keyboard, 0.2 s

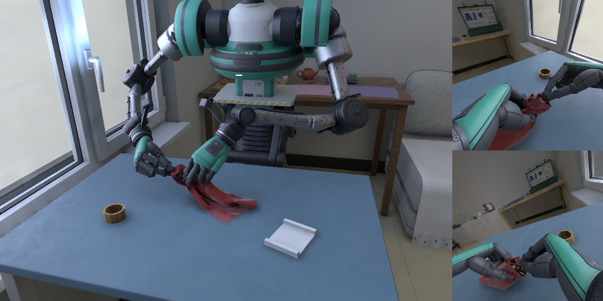R -166 394 817, 81 46 -36, -40 0 -92, 0, tips 15 42 125, 24 49 125, 6 48 126, -10 40 59, -21 40 54. L -108 418 803, -44 87 23, 46 -1 89, 2, tips 15 -37 126, 25 -55 126, 7 -52 126, -10 -43 58, -21 -41 53. Base. Camera 478, -1 39 92, 100 3 0

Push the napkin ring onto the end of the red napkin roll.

R> d2 r9 s3 ring 0 1 -1 little 0 0 -1 L> x2
